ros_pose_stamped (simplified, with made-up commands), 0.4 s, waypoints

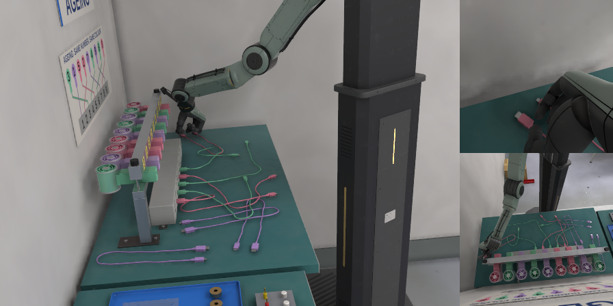R 680 248 17, 32 26 -91, 30 -94 -16, 3, tips 22 40 128, 24 73 131, 8 52 90, -13 48 80. Base. Camera -1086 1090 713, 80 -47 -38, -53 -84 -7
pose: {position: {x: 0.6804, y: 0.2478, z: 0.0175}, orientation: {x: -0.969, y: -0.134, z: -0.179, w: 0.108}}
gripper: {position: 0.0034}
thumb: {thumb_x: 0.0223, thumb_y: 0.0400, thumb_z: 0.1283}
index: {index_x: 0.0240, index_y: 0.0729, index_z: 0.1309}
middle: {middle_x: 0.0081, middle_y: 0.0522, middle_z: 0.0898}
ring: {ring_x: -0.0134, ring_y: 0.0480, ring_z: 0.0800}
base: {forward: 0.0000, left: 0.0000, turn_left: 0.000}

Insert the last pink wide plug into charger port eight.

pose: {position: {x: 0.6805, y: 0.2469, z: 0.0015}, orientation: {x: -0.969, y: -0.140, z: -0.179, w: 0.093}}
thumb: {thumb_x: 0.0224, thumb_y: 0.0399, thumb_z: 0.1283}
index: {index_x: 0.0240, index_y: 0.0726, index_z: 0.1309}
middle: {middle_x: 0.0081, middle_y: 0.0524, middle_z: 0.0895}
ring: {ring_x: -0.0134, ring_y: 0.0480, ring_z: 0.0801}
base: {forward: 0.0001, left: 0.0000, turn_left: 0.000}
